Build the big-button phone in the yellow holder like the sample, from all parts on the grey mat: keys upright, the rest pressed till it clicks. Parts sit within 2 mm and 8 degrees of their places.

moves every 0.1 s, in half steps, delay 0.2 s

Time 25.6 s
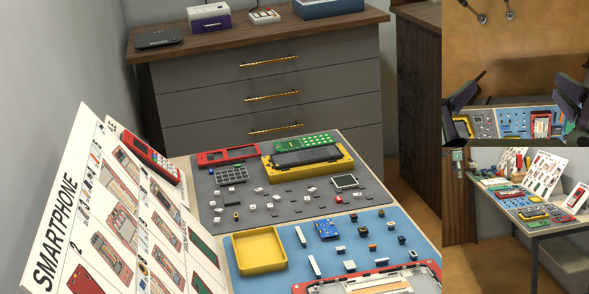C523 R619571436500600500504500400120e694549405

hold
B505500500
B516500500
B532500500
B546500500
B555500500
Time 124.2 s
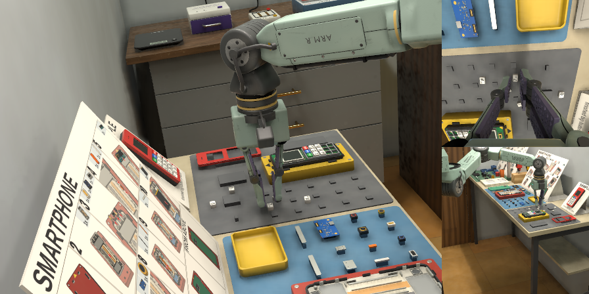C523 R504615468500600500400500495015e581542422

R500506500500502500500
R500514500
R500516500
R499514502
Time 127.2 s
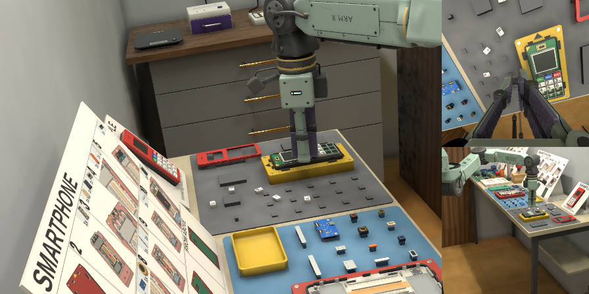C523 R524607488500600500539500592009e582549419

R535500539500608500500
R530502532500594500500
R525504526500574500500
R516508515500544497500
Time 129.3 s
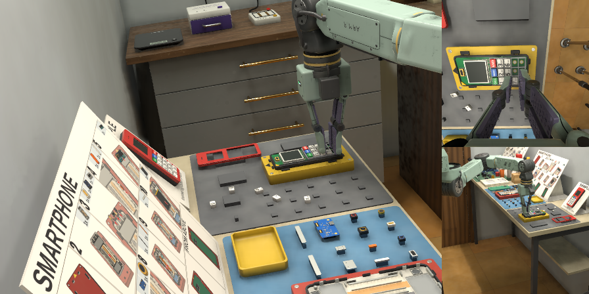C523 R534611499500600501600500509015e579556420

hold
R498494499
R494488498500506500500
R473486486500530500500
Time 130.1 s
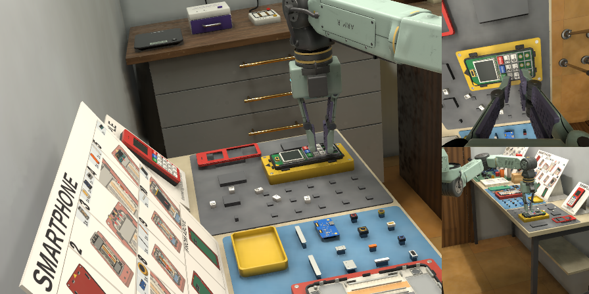C523 R527608496500600501598500481015e577558421

R404502456499602502500
R418516462499588502500
R434528467499572502500
R461534481499542502500
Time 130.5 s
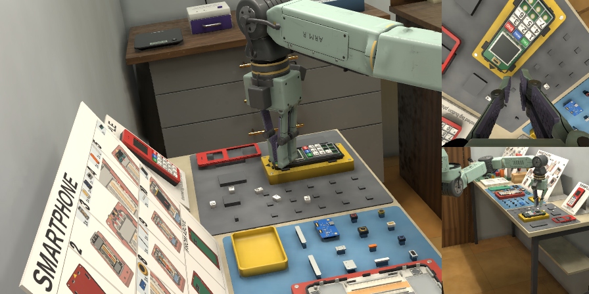C523 R507608487501600501561500421015e572561426

R487530494
R499518502500502503500
hold
hold
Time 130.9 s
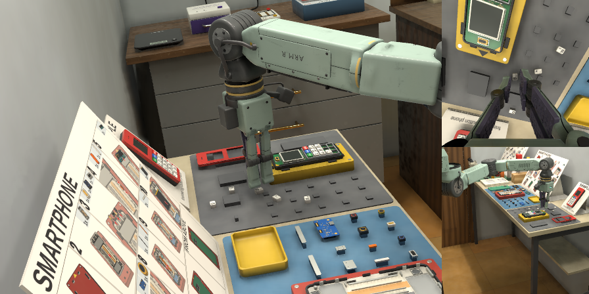C523 R500615483501600500539500408015e570564427

R500508500499502502500
R500514500
R500516500
R499514502
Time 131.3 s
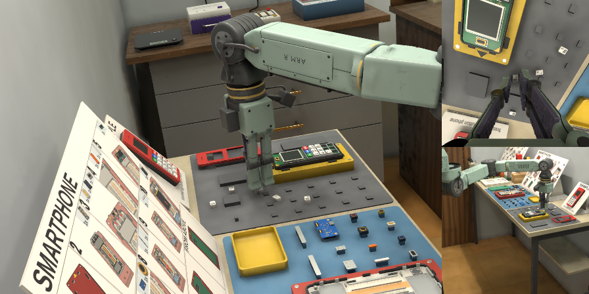C523 R500616483500600500539500408015e570565427

hold
R500504500
hold
hold
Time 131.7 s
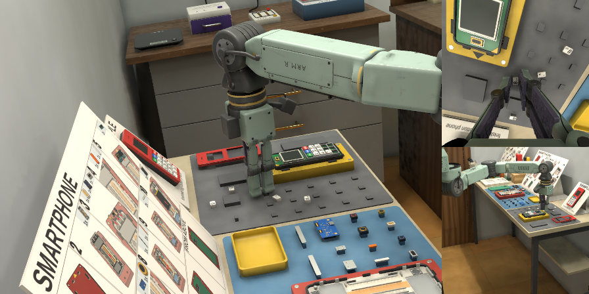C523 R500618483500600500539500408015e570566427

R500500500500500500493
hold
hold
hold
hold
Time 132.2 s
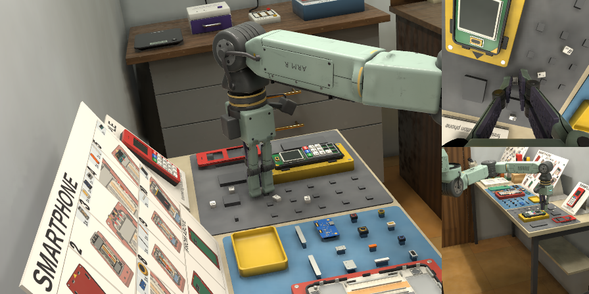C523 R500618483500600500539500408009e570566426

hold
R502484501
R503466503500498500500
R512450507500488500500
R527448517500470500500
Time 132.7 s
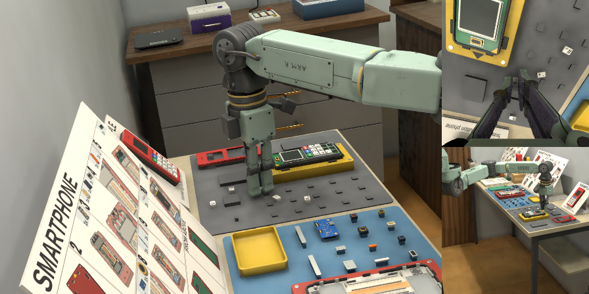C523 R500615484500600500539500408009e570564427

R555462534500438500500e518450491
R582482548501408498500e524450486
R597496555501394498500e524460486
R597500558501392498500
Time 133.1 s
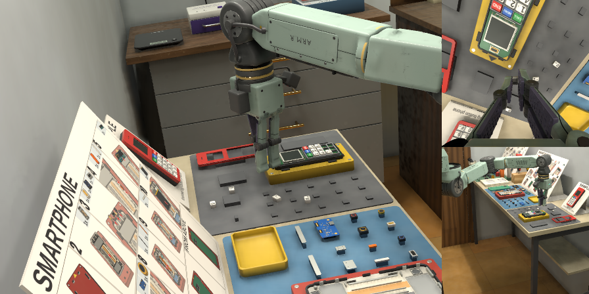C523 R509608489499600500566500425009e574555425

R594504556501396498500
R585504551501406498500
R553508530501440498500
R523510513501472498500
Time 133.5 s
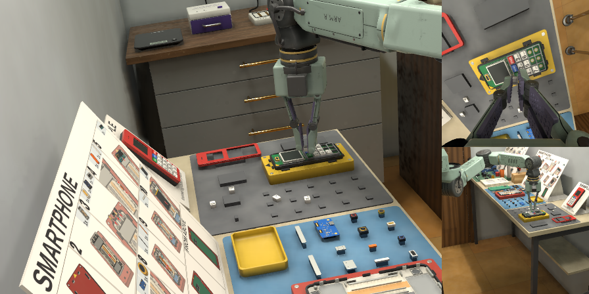C523 R529608500499600499600501491009e577549424

R506508502
R502502501
hold
hold
